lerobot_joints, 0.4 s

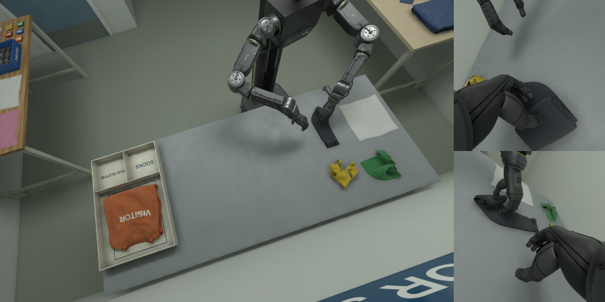R joints 55 62 -66 101 78 -49 -7, 531 -246 101, 0 0 -100, 74 67 0, 46, tips 13 11 104, 18 69 106, 3 68 105, -10 69 102, -23 71 92. L joints 81 12 -107 74 85 -44 3, 533 -51 39, -9 18 -98, -45 87 20, 36, tips 13 -15 104, 18 -63 105, 3 -64 106, -10 -64 102, -24 -66 92. Torso joints 731. Base. Camera 843 -826 1187, -34 12 -93, 51 86 -7
{"right_j1.pos": 55.4, "right_j2.pos": 62.1, "right_j3.pos": -65.7, "right_j4.pos": 101.4, "right_j5.pos": 77.9, "right_j6.pos": -49.4, "right_j7.pos": -7.3, "right_grip.pos": 57, "right_thumb_x.pos": 12.7, "right_thumb_y.pos": 10.5, "right_thumb_z.pos": 104.4, "right_index_x.pos": 17.7, "right_index_y.pos": 69.0, "right_index_z.pos": 105.5, "right_middle_x.pos": 3.4, "right_middle_y.pos": 68.5, "right_middle_z.pos": 104.9, "right_ring_x.pos": -10.3, "right_ring_y.pos": 69.1, "right_ring_z.pos": 102.2, "right_little_x.pos": -23.1, "right_little_y.pos": 70.8, "right_little_z.pos": 91.5, "left_j1.pos": 81.1, "left_j2.pos": 11.5, "left_j3.pos": -106.9, "left_j4.pos": 74.4, "left_j5.pos": 84.7, "left_j6.pos": -44.1, "left_j7.pos": 3.2, "left_grip.pos": 44, "left_thumb_x.pos": 12.5, "left_thumb_y.pos": -15.0, "left_thumb_z.pos": 104.4, "left_index_x.pos": 17.6, "left_index_y.pos": -63.3, "left_index_z.pos": 105.5, "left_middle_x.pos": 2.8, "left_middle_y.pos": -63.7, "left_middle_z.pos": 105.5, "left_ring_x.pos": -10.3, "left_ring_y.pos": -64.5, "left_ring_z.pos": 102.3, "left_little_x.pos": -23.6, "left_little_y.pos": -66.0, "left_little_z.pos": 91.6, "t1.pos": 731.0, "forward.pos": 0.0, "left.pos": 0.0, "turn_left.pos": 0.0}

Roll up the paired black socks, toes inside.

{"right_j1.pos": 55.4, "right_j2.pos": 62.1, "right_j3.pos": -65.7, "right_j4.pos": 101.3, "right_j5.pos": 77.9, "right_j6.pos": -49.4, "right_j7.pos": -7.4, "right_grip.pos": 57, "right_thumb_x.pos": 12.7, "right_thumb_y.pos": 10.2, "right_thumb_z.pos": 104.4, "right_index_x.pos": 17.8, "right_index_y.pos": 68.9, "right_index_z.pos": 105.6, "right_middle_x.pos": 3.4, "right_middle_y.pos": 68.5, "right_middle_z.pos": 104.9, "right_ring_x.pos": -10.3, "right_ring_y.pos": 69.2, "right_ring_z.pos": 102.2, "right_little_x.pos": -22.7, "right_little_y.pos": 70.8, "right_little_z.pos": 92.1, "left_j1.pos": 79.3, "left_j2.pos": 15.9, "left_j3.pos": -106.0, "left_j4.pos": 79.2, "left_j5.pos": 79.3, "left_j6.pos": -35.9, "left_j7.pos": 5.8, "left_grip.pos": 44, "left_thumb_x.pos": 12.6, "left_thumb_y.pos": -15.0, "left_thumb_z.pos": 104.4, "left_index_x.pos": 17.5, "left_index_y.pos": -63.3, "left_index_z.pos": 105.5, "left_middle_x.pos": 2.9, "left_middle_y.pos": -63.7, "left_middle_z.pos": 105.5, "left_ring_x.pos": -10.2, "left_ring_y.pos": -64.5, "left_ring_z.pos": 102.3, "left_little_x.pos": -23.6, "left_little_y.pos": -66.1, "left_little_z.pos": 91.6, "t1.pos": 731.0, "forward.pos": 0.0, "left.pos": 0.1, "turn_left.pos": 0.0}
